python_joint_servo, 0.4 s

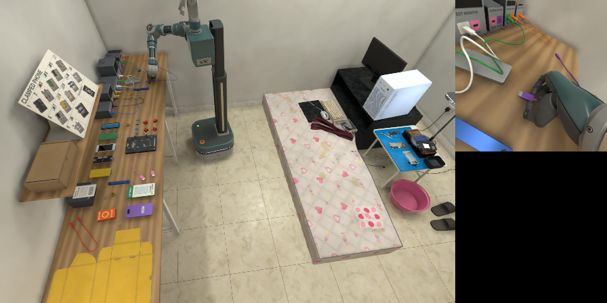R joints 79 37 -118 109 -131 98 0, 471 -199 -3, 28 -3 -96, -2 -100 2, 7, tips 18 30 107, 18 61 108, 6 45 63, -10 43 56, -22 42 51. Torso joints 702. Base. Camera 262 1647 1305, -15 -58 -80, -97 26 -1
arm.servo_j([1.383, 0.644, -2.064, 1.902, -2.278, 1.717, 0.004])
arm.gripper.move(0.007)
arm.move_thumb(0.018, 0.030, 0.107)
arm.move_index(0.018, 0.061, 0.108)
arm.move_middle(0.006, 0.045, 0.063)
arm.move_ring(-0.010, 0.043, 0.056)
arm.move_little(-0.022, 0.042, 0.051)
torso.move(0.702)
base.move(0.000, 0.000, 0.000)

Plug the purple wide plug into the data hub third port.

arm.gripper.move(0.011)
arm.move_thumb(0.018, 0.029, 0.107)
arm.move_index(0.018, 0.064, 0.108)
arm.move_middle(0.006, 0.044, 0.064)
arm.move_ring(-0.010, 0.043, 0.057)
arm.move_little(-0.021, 0.041, 0.051)
